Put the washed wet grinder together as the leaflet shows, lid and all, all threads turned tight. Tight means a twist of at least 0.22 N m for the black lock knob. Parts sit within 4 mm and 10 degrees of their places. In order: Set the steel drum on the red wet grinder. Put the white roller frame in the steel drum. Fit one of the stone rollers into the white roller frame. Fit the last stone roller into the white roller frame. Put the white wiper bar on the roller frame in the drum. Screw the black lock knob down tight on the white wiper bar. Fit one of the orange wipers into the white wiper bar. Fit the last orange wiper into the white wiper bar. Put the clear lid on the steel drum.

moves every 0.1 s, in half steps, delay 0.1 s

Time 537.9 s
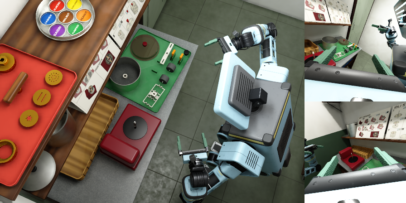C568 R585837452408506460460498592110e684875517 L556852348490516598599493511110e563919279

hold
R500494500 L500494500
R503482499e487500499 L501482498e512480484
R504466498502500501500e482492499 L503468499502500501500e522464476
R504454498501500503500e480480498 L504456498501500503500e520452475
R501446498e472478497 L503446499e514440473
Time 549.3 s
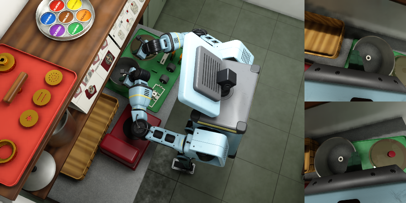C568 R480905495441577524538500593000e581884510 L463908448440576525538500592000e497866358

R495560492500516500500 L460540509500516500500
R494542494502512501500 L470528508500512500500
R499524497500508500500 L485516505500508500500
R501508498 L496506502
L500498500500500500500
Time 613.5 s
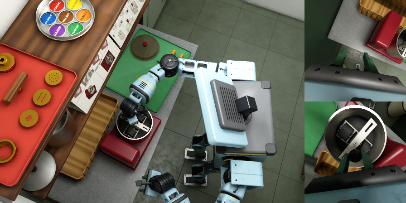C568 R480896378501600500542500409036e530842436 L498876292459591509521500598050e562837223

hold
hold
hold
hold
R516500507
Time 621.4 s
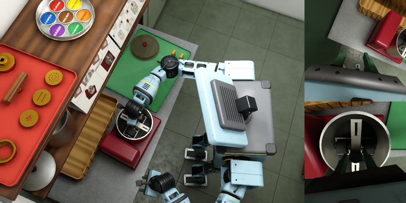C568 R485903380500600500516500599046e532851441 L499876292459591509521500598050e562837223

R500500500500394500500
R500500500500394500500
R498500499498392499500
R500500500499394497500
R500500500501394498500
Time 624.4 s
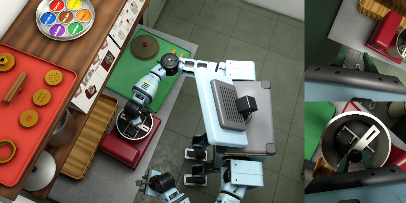C568 R485903380500600500532500405036e532846441 L498876292459591509521500598050e562837223

R501500498502608501500
R501500498502608501500
R501500498502608501500
R501500498502608501500
R499500497502608501500
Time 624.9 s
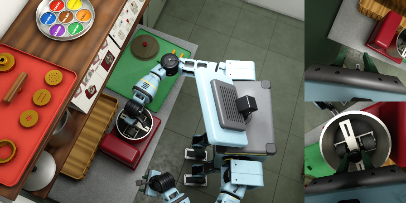C568 R485903381500600500436500424036e532847442 L499876292459591509521500598050e562837223

R500500496502606501500
R500500496500608500500
R500500496500606500500
R499500495500606500500
R499500495499608502500
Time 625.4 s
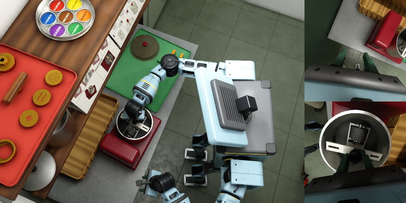C568 R485903381500600500401500513036e532848442 L499876292459591509521500598050e562837223

R498500496499608502500
R498500496501606503500
R496500495501608503500
R496500495501608503500
R496500495502608504500
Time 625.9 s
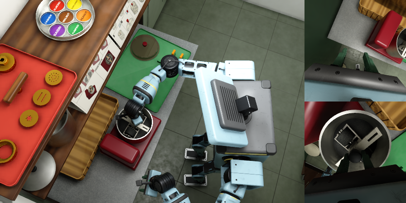C568 R486903381501600499459501591036e532850441 L499876292459591509521500598050e562837223

R495498497502608504500
R495498497503608502500
R497498498503606502500
R497498498503608502500
R497498498502608501500
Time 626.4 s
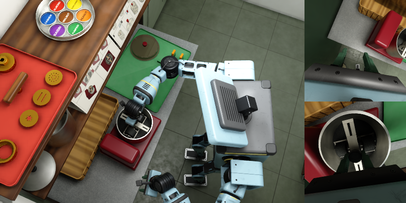C568 R485903380500600499556500583036e533852441 L499876292459591509521500598050e562837223

R497498498502608501500
R497498498502608501500
R498498499502608501500
R498498499502602501500
R498498499502566501500
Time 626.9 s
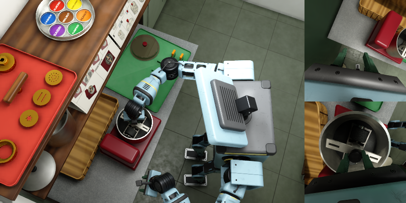C568 R485903380500600500600500497036e533855440 L498876292459591509521500598050e562837223

R498498499500526500500
hold
hold
R498498499499500502510
hold
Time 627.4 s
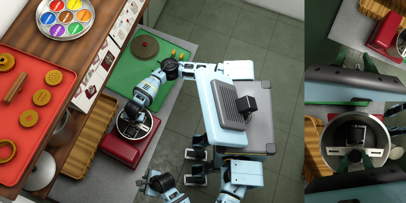C568 R485903380501600500597499476036e533856440 L499876292459591509521500598050e562837223

hold
hold
R502500501500494500500
R502500501500458500500
R500500500501418498500
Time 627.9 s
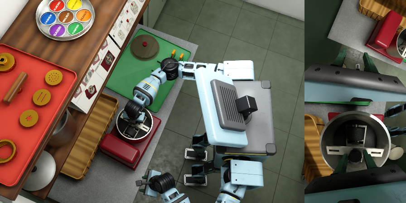C568 R485903380500600500598500482046e533856440 L499876292459591509521500598050e562837223

R500500500501398498500
R500500500498394499500
R500500500498392499500
R500500500500392500500
R500500500500394500500
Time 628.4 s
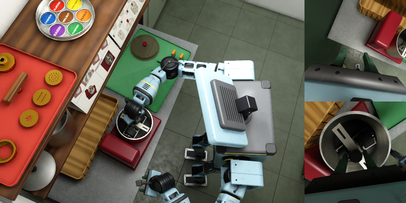C568 R485903380500600500571500571046e533853441 L499876292459591509521500598050e562837223

R500500500498394499500
R500500500498394499500
R500500500500394500500
R500500500500392500500
R500500500500392500500
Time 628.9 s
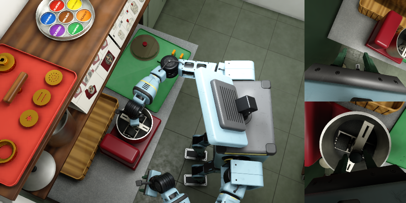C568 R485903380500600500478500598046e532851441 L499876292459591509521500598050e562837223

R500500500500394500500
R500500500499394497500
R499500502499394497500
R500498500500394500500
R500498500500394500500
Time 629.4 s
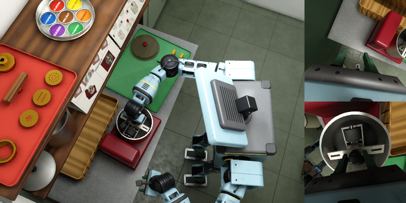C568 R485903380500600500406500533046e532849441 L498876292459591509521500598050e562837223

R500500500498394499500
R500502500498394499500
R500500500500392500500
R500500500501394498500
R500500500501394498500
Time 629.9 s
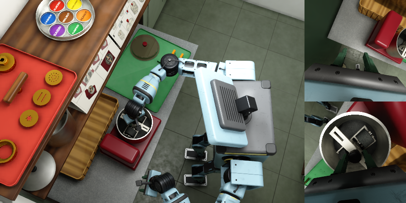C568 R485903380500600500421500438046e532848442 L498876292459591509521500598050e562837223

R500500500498394499500
R500498500498392499500
R499500502500392500500
R500500500500394500500
R500500500501394498500
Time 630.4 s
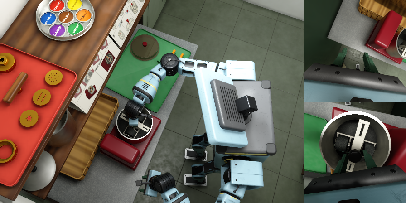C568 R485903380500600500511500401046e532846442 L499876292459591509521500598050e562837223

R500500500501398498500
R500500500500434500500
R500500500500476500500
R500500500500496500500
R500500500500500500460
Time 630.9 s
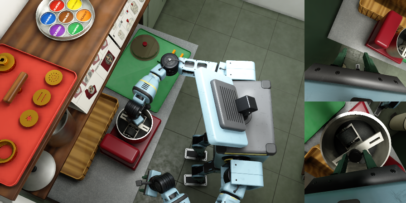C568 R485903380500600500565500424046e532846441 L499876292459591509521500598050e562837223

R500500500500500500460
R500500500500500500460
R500500500500500500490
R500500500500506500490
R500500500500542500490
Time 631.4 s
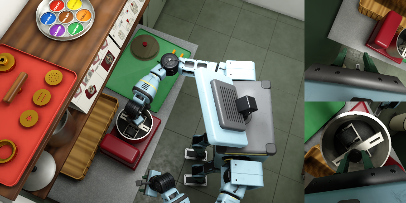C568 R485903380500600500565500424036e532846441 L499876292459591509521500598050e562837223

R500500500500582500500
R500500500500602500500
R501500498499606502500
R501500498501606503500
R501500498502606501500
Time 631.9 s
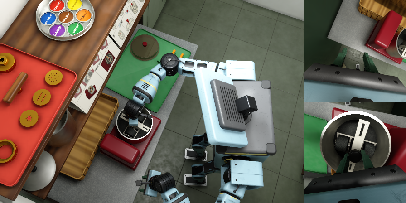C568 R485903381500600500490500401036e532847442 L498876292459591509521500598050e562837223

R501500498500608500500
R499500497500608500500
R499500497500606500500
R499500497502606501500
R499500497502606501500
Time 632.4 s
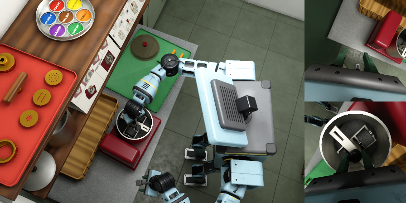C568 R485903381500600500410500456036e532848442 L499876292459591509521500598050e562837223

R500500496500608500500
R499500495499608502500
R498500496499608502500
R498500496501606503500
R498500496501608503500
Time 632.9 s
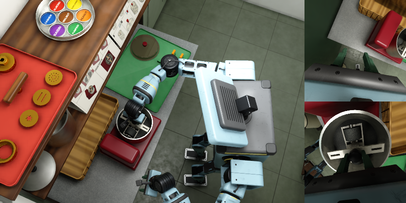C568 R485903381501600500415501553036e532849441 L499876292459591509521500598050e562837223

R498500496501608503500
R498498496502606504500
R498498496502606504500
R497498498502608504500
R497498498503608502500
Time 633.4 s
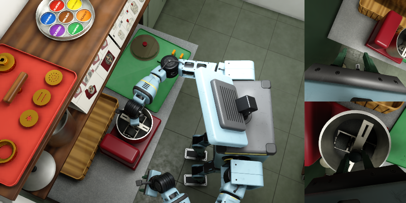C568 R485903381501600499499501600036e532851441 L499876292459591509521500598050e562837223

R497498498503608502500
R497498498502606501500
R497498498502606501500e499498495
R497498498502606501500
R497498498502606501500
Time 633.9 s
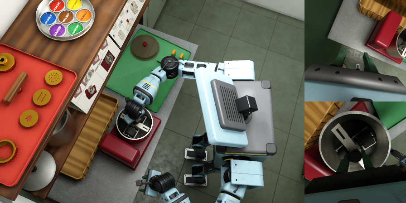C568 R485903380500600499584500554036e533853441 L499876292458591509521500598050e562837223

R498498499502608501500
R498498499500602500500
R498498499500566500500
R498498499500524500500
hold
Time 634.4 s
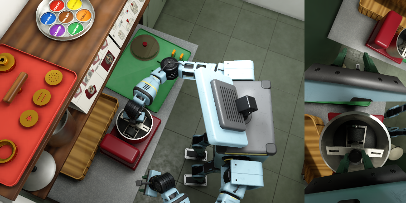C568 R485903380500600500597500477036e533855440 L499876292459591509521500598050e562837223

hold
R498498499500500500510
hold
hold
hold
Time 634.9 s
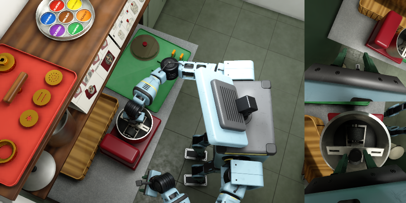C568 R485903380500600500597500476046e533855440 L499876292459591509521500598050e562837223

R502500501500480500500
R502500501500442500500
R500500500500412500500
R500500500498402499500
R500500500498402499500
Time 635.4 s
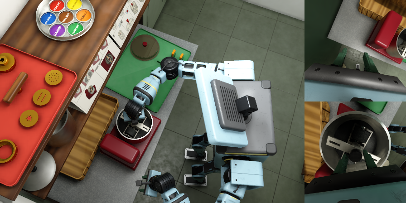C568 R485903380500600500597500524046e533854440 L499876292459591509521500598050e562837223

R499500502500400500500
R500500500500400500500
R500500500500400500500
R500500500500400500500
R500498500501400498500
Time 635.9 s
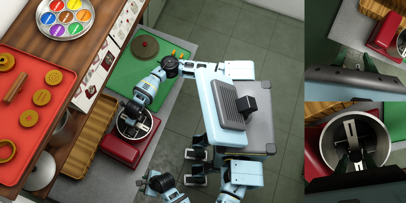C568 R485903380500600500538500593046e532852441 L499876292459591509521500598050e562837223

R500500500501402498500
R500500500498400499500
R500500500498400499500
R500500500498402499500
R500500500500400500500
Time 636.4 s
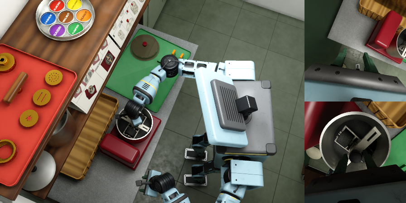C568 R485903380500600500448500585046e532850441 L499876292459591509521500598050e562837223

R500500500500400500500
R500500500500400500500
R500500500499400497500
R500500500499400497500
R500500500500400500500
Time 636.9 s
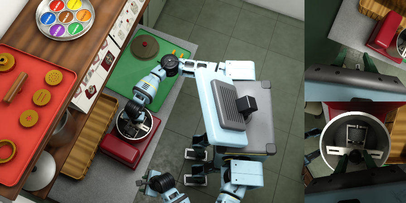C568 R485903380501600500400501508046e532848441 L499876292459591509521500598050e562837223

R500500500500420500500
R500500500500460500500
hold
hold
R500498500500500500460
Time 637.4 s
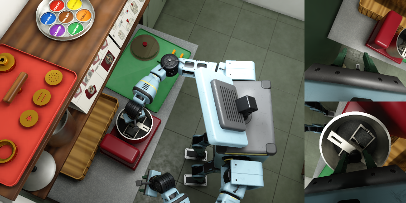C568 R485903380500600500408500462046e532847441 L499876292459591509521500598050e562837223

R500498500500500500460
R500500500500500500460
R497500501500500500490
R497500501500520500490
R497500501500558500490
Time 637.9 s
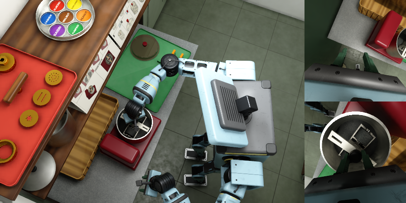C568 R485903380500600500407500463036e532847441 L499876292459591509521500598050e562837223

R498500499499588502500
R498500499499600502500
R498500499501602503500
R498500499501600503500
R498500499501598503500
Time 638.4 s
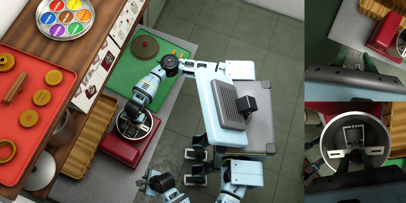C568 R485903380501600500411501545036e532849441 L499876292459591509521500598050e562837223

R500500500501600503500
R500500500502600501500
R500500500503600502500
R501500498503600502500
R501500498502600501500
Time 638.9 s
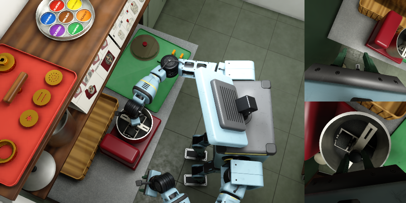C568 R485903381500600499483501599036e532850441 L498876292459591509521500598050e562837223

R501500498502600501500
R499500497503598499500
R499500497503600499500
R501500498500476500500
hold
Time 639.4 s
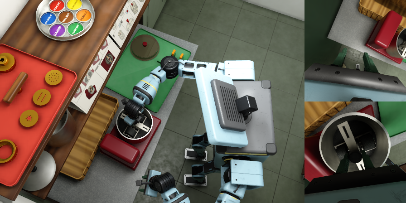C568 R485903381500600500562500579037e532852441 L499876292459591509521500598050e562837223

hold
hold
R501500498497498501500
R501500498497504501500
R501500498497520501500
R501500498497532501500
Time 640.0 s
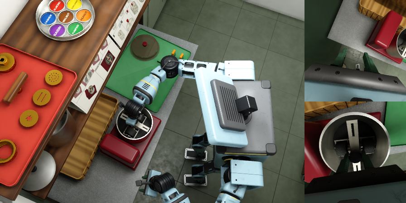C568 R485903381500600500538500593036e532851441 L498876292459591509521500598050e562837223

R501500498497522501500
hold
hold
R501500498497510501500
R501500498497514501500
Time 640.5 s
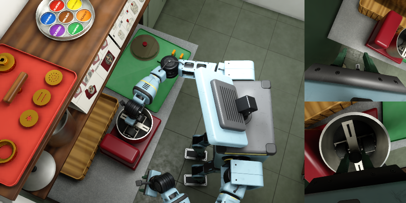C568 R485903381500600500550500587036e532852441 L498876292459591509521500598050e562837223

hold
hold
R501500498497504501510
hold
hold
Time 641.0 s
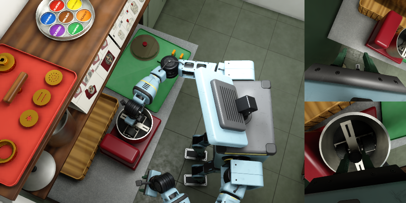C568 R485903381500600500554500584044e533852441 L498876292459591509521500598050e562837223

hold
R499498502
R500484500
R501466503502502501500
R506442517502512501500
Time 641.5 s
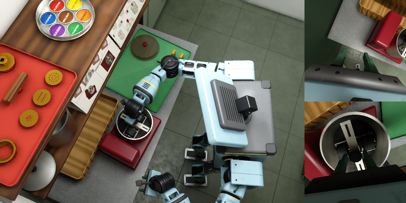C568 R485902381500600499555501583046e533852442 L498876292459591509521500598050e562837223

R514428539502522504500
R527440565502526504500
R536464584503528502484
R539486595503530502500
R541500596503530502500
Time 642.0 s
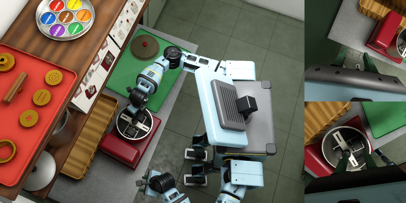C568 R491887394497600501570501572043e536845455 L499876292459591509521500598050e562837223

R542514595503528502500
R542522595503528502500
R542528595506530501500
R540530593506530501500
R541530592504528500500
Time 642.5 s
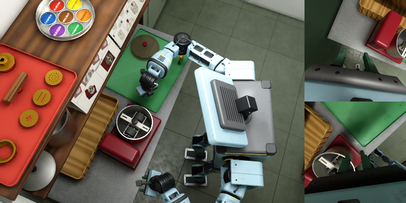C568 R502891420495600506587501549030e551848477 L499876292459591509521500598050e562837223

R540528593504528500500
R542530595504530500500
R543530593504530500500
R541528592506528501500
R541530592506528501500
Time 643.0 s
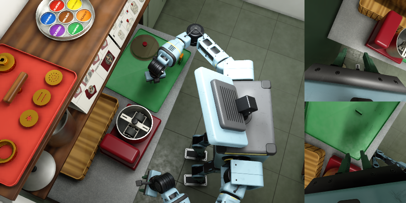C568 R514899445497599511597500523030e570849493 L499876292459591509521500598050e562837223

R541530592504528500500
R540528593505528499500
R543528593505528499500
R543530593505530499500
R543530593505530499500
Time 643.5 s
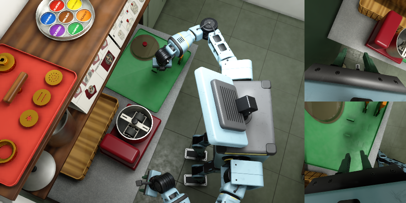C568 R525907471501599517600500496030e590848501 L499876292459591509521500598050e562837223

R543530593505528499500
R543530593505528499500
R541530592505528499500
R541528592505530499500
R541528587505528499500
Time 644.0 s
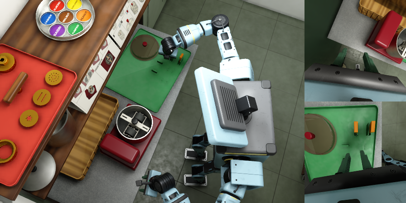C568 R537916496507598520595500469030e605844504 L499876292459591509521500598050e562837223

R534522572505522499500
R525516552503516499500
R512508526
hold
hold
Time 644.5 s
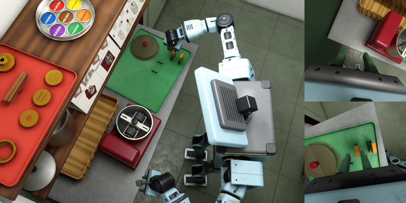C568 R545921513512597521588500452030e611842505 L499876292459591509521500598050e562837223

hold
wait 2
R500500500500502500500
R498500499
hold
hold
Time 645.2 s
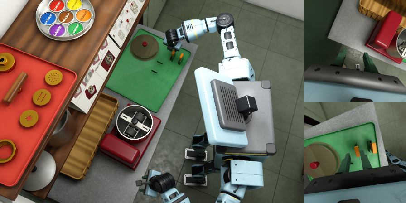C568 R545921513512597521588500452030e611842505 L499876292459591509521500598050e562837223

hold
R508514502503498499500
R515530506
R513538505
R505536503
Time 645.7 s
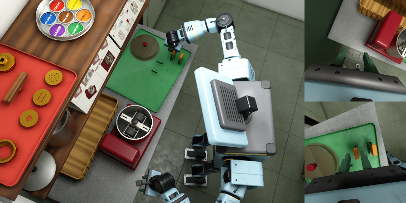C568 R547925514512597523588500452030e611842505 L499876292459591509521500598050e562837223

R500530500
R498522499
R500510500
hold
hold
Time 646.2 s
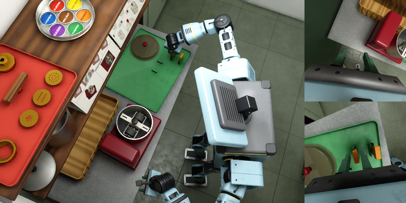C568 R547931514512597523588500452030e609844505 L498876292459591509521500598050e562837223

R501500498501500498470
hold
R498500499
hold
hold
